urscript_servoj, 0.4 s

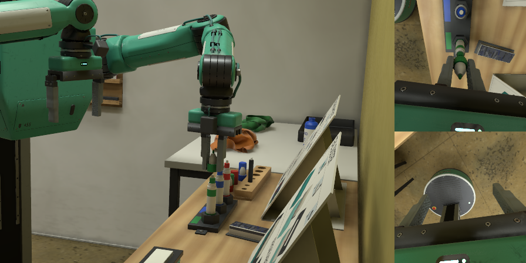R joints 106 50 -86 122 -73 98 -107, 458 -203 255, 0 0 -100, 0 -100 0, 110. L joints 104 9 -110 70 110 -78 158, 678 1 145, 0 0 -100, 98 19 0, 23. Torso joints 531. Base. Camera 1360 -1026 453, -57 80 -19, 81 58 4
servoj([1.8509, 0.8799, -1.5031, 2.1280, -1.2683, 1.7132, -1.8653]) # right
rq_move(0) # right
servoj([1.8226, 0.1600, -1.9256, 1.2267, 1.9133, -1.3673, 2.7538]) # left
rq_move(202) # left
set_torso([0.531])
set_base([0.000, 0.000, 0.0000])

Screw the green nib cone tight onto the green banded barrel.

servoj([1.8030, 0.1588, -1.9306, 1.2279, 1.8986, -1.3516, 2.7579]) # left
rq_move(216) # left
